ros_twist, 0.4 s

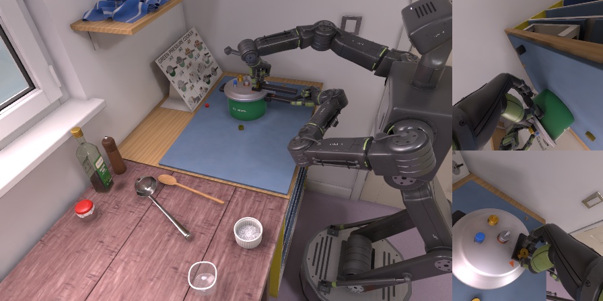R 590 -251 187, 0 0 -100, -18 -98 0, 22, tips 15 27 125, 24 63 125, 6 64 124, -10 43 56, -22 42 51. L 419 -254 114, 95 2 -30, 7 96 27, 23, tips 15 -28 124, 24 -64 125, 6 -67 125, -10 -43 56, -22 -42 51. Base. Camera 230 899 877, 32 -67 -67, -93 -37 -7

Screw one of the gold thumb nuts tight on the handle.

right_twist: {linear: {x: 0.001, y: -0.003, z: 0.014}, angular: {x: 0.01, y: -0.01, z: 1.62}}
right_gripper: {position: 0.027}
right_thumb: {thumb_x: 0.000, thumb_y: -0.004, thumb_z: -0.001}
right_index: {index_x: 0.000, index_y: 0.005, index_z: 0.000}
right_middle: {middle_x: 0.000, middle_y: 0.003, middle_z: 0.001}
right_ring: {ring_x: 0.000, ring_y: -0.001, ring_z: 0.006}
right_little: {little_x: -0.001, little_y: -0.003, little_z: 0.006}
left_twist: {linear: {x: -0.001, y: 0.000, z: 0.000}, angular: {x: 0.00, y: 0.00, z: 0.00}}
left_gripper: {position: 0.008}
left_thumb: {thumb_x: 0.000, thumb_y: 0.000, thumb_z: 0.000}
left_index: {index_x: 0.000, index_y: 0.000, index_z: 0.000}
left_middle: {middle_x: 0.000, middle_y: 0.000, middle_z: 0.000}
left_ring: {ring_x: 0.000, ring_y: 0.000, ring_z: 0.000}
left_little: {little_x: 0.000, little_y: 0.000, little_z: 0.000}
cmd_vel: {linear: {x: 0.000, y: 0.000}, angular: {z: 0.000}}
